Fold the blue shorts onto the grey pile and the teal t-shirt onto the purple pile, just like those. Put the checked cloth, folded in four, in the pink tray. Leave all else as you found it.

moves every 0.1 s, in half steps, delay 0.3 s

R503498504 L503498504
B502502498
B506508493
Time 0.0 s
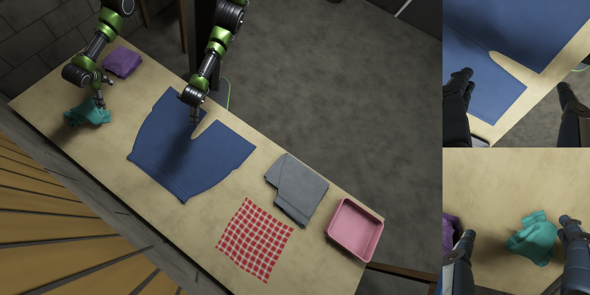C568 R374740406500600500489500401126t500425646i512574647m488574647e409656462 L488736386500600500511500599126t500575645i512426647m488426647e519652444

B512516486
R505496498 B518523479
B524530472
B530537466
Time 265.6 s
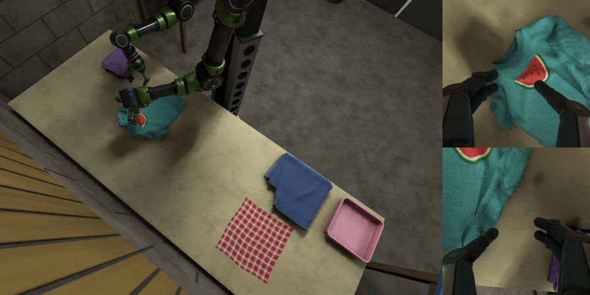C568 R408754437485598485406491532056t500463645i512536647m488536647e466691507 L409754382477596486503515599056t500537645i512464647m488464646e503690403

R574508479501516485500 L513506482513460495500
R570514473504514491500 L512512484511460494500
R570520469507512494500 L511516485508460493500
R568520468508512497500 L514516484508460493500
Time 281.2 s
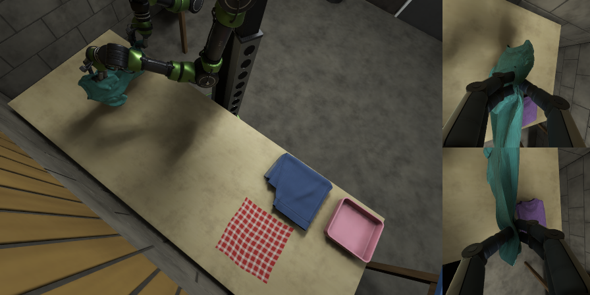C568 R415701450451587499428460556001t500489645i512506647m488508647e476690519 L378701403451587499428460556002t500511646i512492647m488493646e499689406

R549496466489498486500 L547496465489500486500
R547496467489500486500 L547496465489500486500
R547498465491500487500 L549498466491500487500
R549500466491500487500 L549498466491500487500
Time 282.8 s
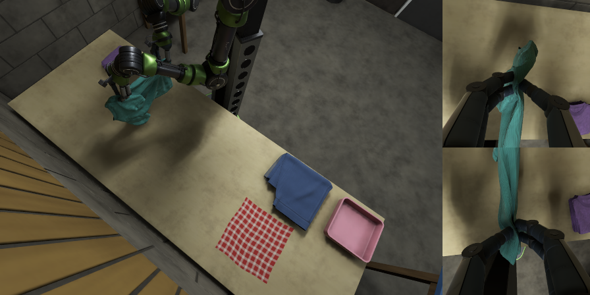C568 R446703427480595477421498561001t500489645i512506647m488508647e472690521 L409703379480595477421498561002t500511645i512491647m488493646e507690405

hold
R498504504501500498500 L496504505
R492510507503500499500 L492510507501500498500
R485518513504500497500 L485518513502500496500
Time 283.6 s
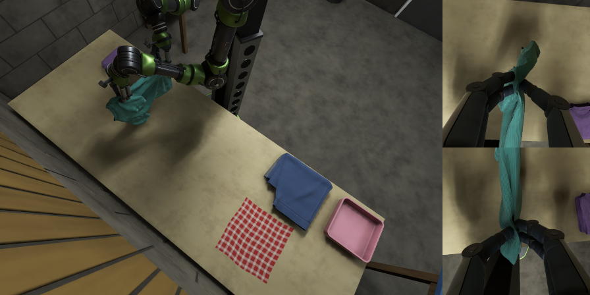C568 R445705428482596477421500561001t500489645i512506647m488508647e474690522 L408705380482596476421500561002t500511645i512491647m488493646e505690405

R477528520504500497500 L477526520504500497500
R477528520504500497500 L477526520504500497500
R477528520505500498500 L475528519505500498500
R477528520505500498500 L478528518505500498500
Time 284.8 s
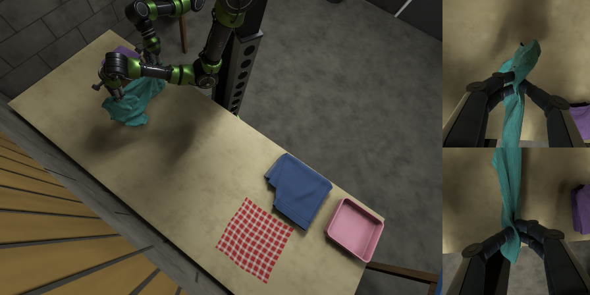C568 R432721438488598485421500561001t500489645i512506647m488508647e478689520 L395721390488598484421500561002t500511645i512491647m488493646e496689405

R498504504
hold
hold
hold
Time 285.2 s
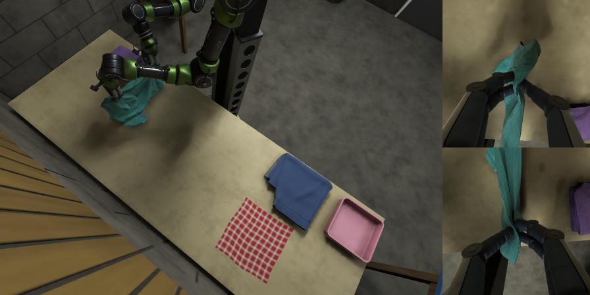C568 R429724440490599486421500561001t500489645i512506647m488508647e478690519 L392724392490598486420500561002t500511645i512491647m488493646e495688405

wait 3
R498502504 L498500504
R493504506 L495504506
R489508510501500498500 L489508510503500499500
R484512515504500497500 L485512513504500497500
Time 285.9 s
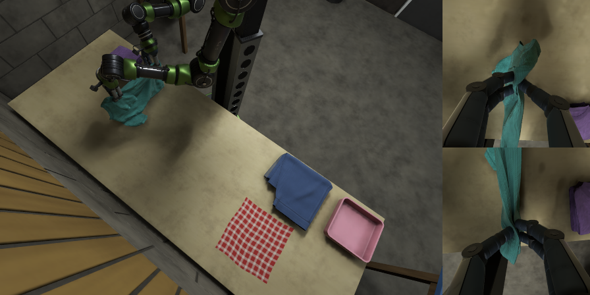C568 R429724440490599487421500561001t500489645i512506647m488508647e478690519 L392724392490598486420500561002t500511645i512491647m488493646e495688405

R482514516 L482514516
R479516517504500497500 L481514517504502497500
R480514515 L481514517
R482516516504500497500 L482514516503500499500
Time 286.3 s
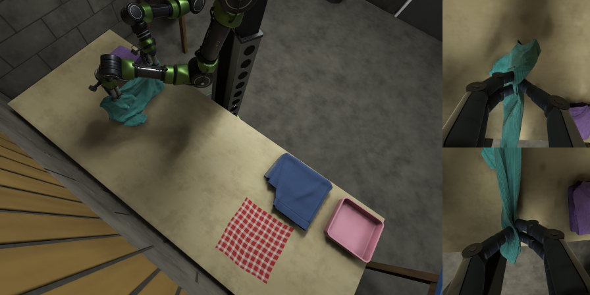C568 R426726442491599488421500561001t500489645i512506647m488508647e478690518 L389726394491599488420500561002t500511645i512491647m488493646e492687405

R483516516 L483516516503500499500
R483516516504500500500 L482516514503500499500
R483516516504500500500 L482516516504500497500
R482518514503500499500 L482516516
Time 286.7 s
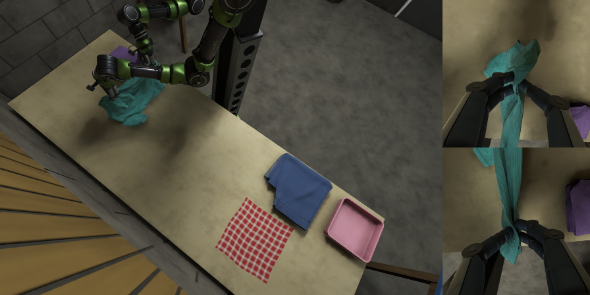C568 R422729445492599489421501561001t500489645i512506647m488508647e477690516 L385729397492599489421500561002t500511645i512491647m488493646e489686405

R482518514504500497500 L483518516503500499500
R482518514 L482518514503500499500
R482518514504500497500 L485518513503500499500
R484520515 L485518513504500497500
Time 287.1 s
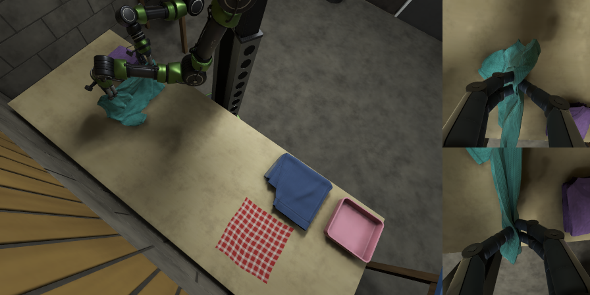C568 R419732447493599491421500561001t500489645i512506647m488508647e477690515 L382732400493599491421500561002t500511645i512491647m488493646e485685405

R484520515503500499500 L484518515
R485518513503500499500 L485518513504500497500
R488516512503500499500 L488516512
R491512509 L489512508
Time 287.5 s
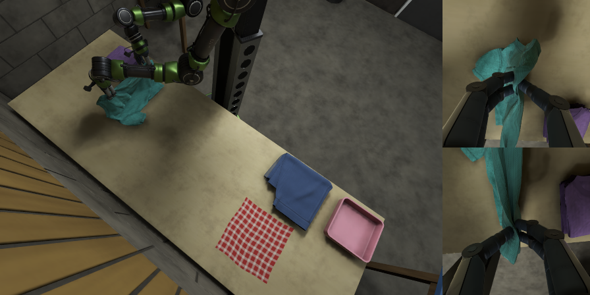C568 R416736450495600493421500561001t500489645i512506647m488508647e476690513 L379736402495600493421500561002t500511645i512491647m488493646e482684405

L495506506502500501500
hold
hold
hold
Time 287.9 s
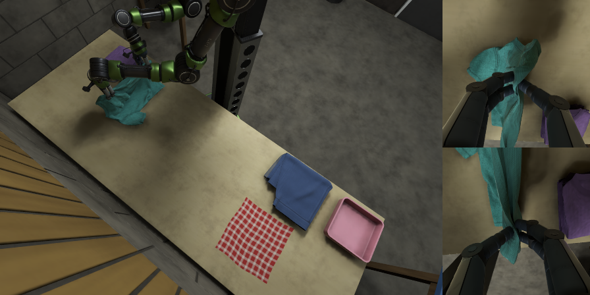C568 R414739452496600494421500561001t500489645i512506647m488508647e475691512 L376739404496600494421500561002t500511645i512491647m488493646e479683405

hold
R500500500501500498500
hold
hold
hold
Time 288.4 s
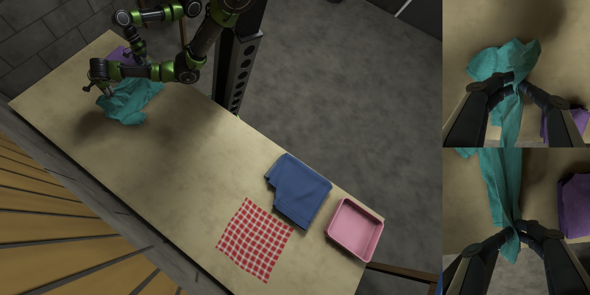C568 R414739452495600494421500561001t500489645i512506647m488508647e475691512 L376739404496600494421500561002t500511645i512491647m488493646e479683405

hold
R504498500
R505500498 L505500498
R509502495503500504500 L509502495504500502500
R516506490506500507500 L516506490505500504500
R523510484508500511500 L523510484509500509500
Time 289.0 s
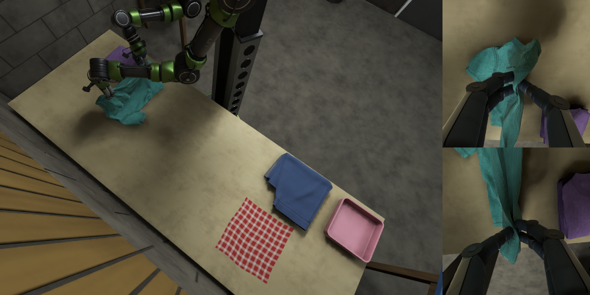C568 R413739452496600495421500561001t500489645i512506647m488508647e474691512 L376739404496600494421500561002t500511645i512491647m488493646e479683405

R529514481510500511500 L527514480510500511500
R530516479512500512500 L531516477512500512500
R531516477512502512500 L531516477512502512500
R531518477510502511500 L531518477512500512500
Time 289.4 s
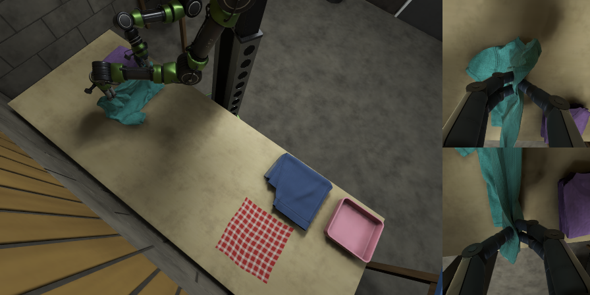C568 R416740450492600498421495561001t500489645i512506647m488508647e475690514 L379740402492600498421495561002t500511645i512491647m488493646e484685404

R530518479508500511500 L530518479510500511500
R530520479508500511500 L530520479510500511500
R529520481510500511500 L530520479510500511500
R530520479510500511500 L529520481510500511500
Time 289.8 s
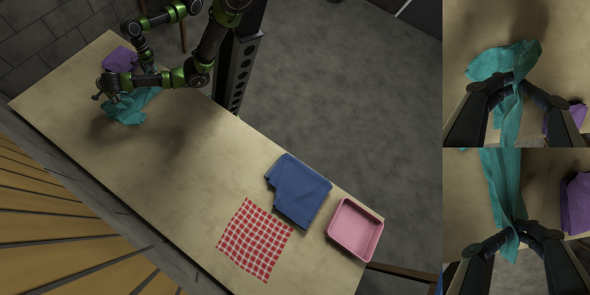C568 R421743446485599506422484560001t500489645i512506647m488508647e475690516 L384743398485599505421485560002t500511645i512491647m488493646e491687403

R530518479510500511500 L529520481510500511500
R530520479508500511500 L530520479510502511500
R529520481508500511500 L530520479510502511500
R529522481511500510500 L529520481510502511500
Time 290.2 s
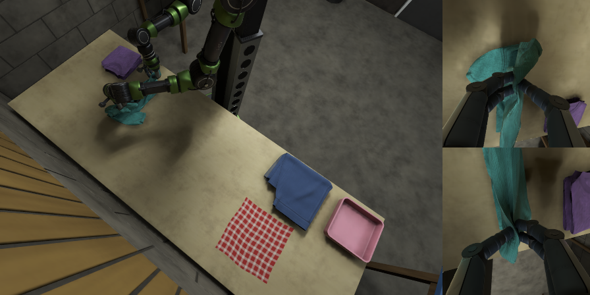C568 R426747442478597512423475559001t500489644i512506647m488508647e473690517 L389747395478597511423476559002t500511645i512492647m488493646e498689403

R528522482511502510500 L529522481511500510500
R527522480511502510500 L526524481513500510500
R527522480510502511500 L527524480513500510500
R527522480510500511500 L527524480512502512500
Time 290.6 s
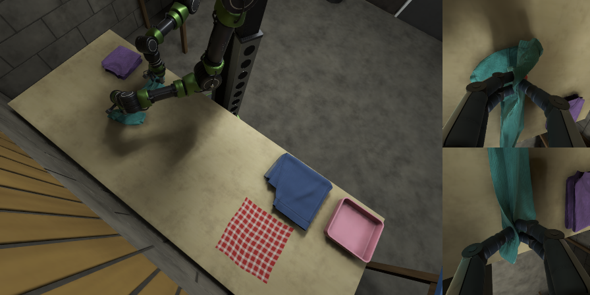C568 R430751439472594519425466557001t500490644i512506647m488508647e471691516 L393751391472594518425467558002t500511645i512492647m488493646e502690402

R526522483511500510500 L526522481510502511500
R522518486510500507500 L522518486509502509500
R516512490506502505500 L515512492506500505500
L509506495
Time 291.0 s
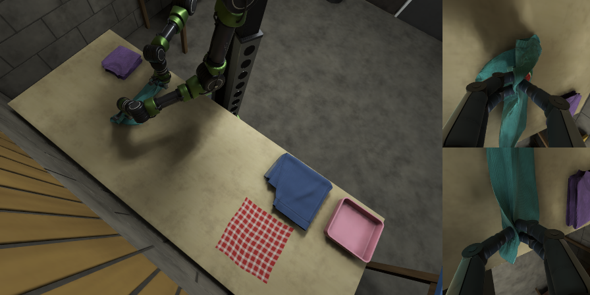C568 R435755435465590525428457555000t500490644i512506647m488508647e468691512 L398755387466591525428457555001t500511645i512492647m488493646e504690402

hold
R504500502
hold
hold
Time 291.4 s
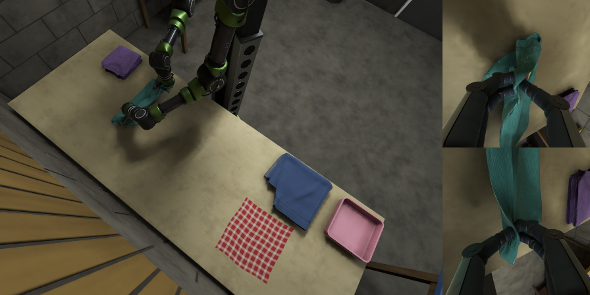C568 R437757433463588529430453554000t500490644i512506647m488508647e467691510 L400757386463588528430453554001t500511645i512492647m488493646e505690402

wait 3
R504502500501500503500 L504502500501500503500
R508506497503500504500 L508506497504500506500
R512512493506500507500 L512512493506500507500
R516516490506498510500 L517516488506500510500
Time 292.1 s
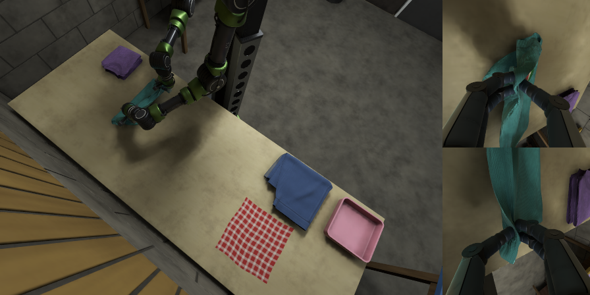C568 R437757433463588529430453554000t500490644i512506647m488508647e467691510 L400757385463588528430453554001t500511645i512492647m488493646e505690401

R519518489508500511500 L518518486508502511500
R519518489508500511500 L518518486508500511500
R521518488506500510500 L518516486506500510500
R521518488505500509500 L519516487505500509500
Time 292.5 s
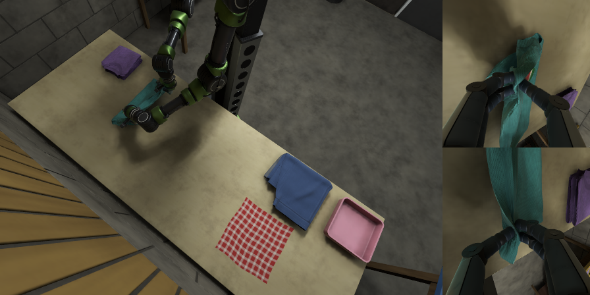C568 R439759432459586532432448552000t500490644i512507647m488508647e467691507 L402760384459586531432448552001t500511645i512492647m488493646e505690401

R521516488506500507500 L521514488506500507500
R519514487506500507500 L521514488506500507500
R519514487506500507500 L521516488506500507500
R520514485504500506500 L520516485506500507500
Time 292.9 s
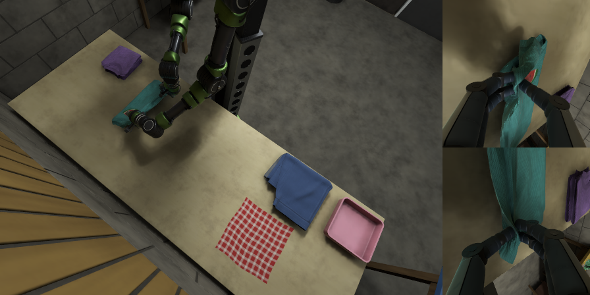C568 R442763430454581535436442550000t500490644i512507647m488508647e466691502 L405763381454582535435442550001t500511645i512492647m488493646e505690399

R521516488504500506500 L519516487506500507500
R522516486504500506500 L519514487504500506500
R521516488504500506500 L519516487504500506500
R519516487505500504500 L519516487505500504500
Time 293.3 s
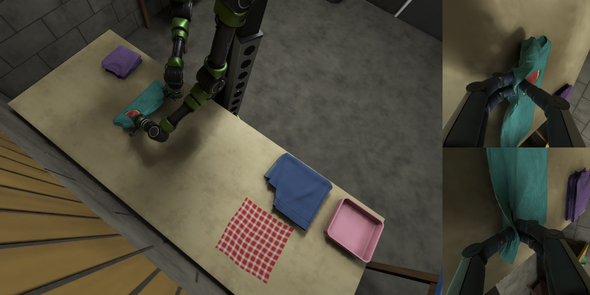C568 R446765427451578538438438548000t500490644i512507647m488508647e466691498 L408766379451578538438438547001t500511645i512492646m488493646e504689397

R519516489503500504500 L519516487505500504500
R519516489503500504500 L519516489503500504500
R516514490503500504500 L516512490503500504500
R512510493 L514510493
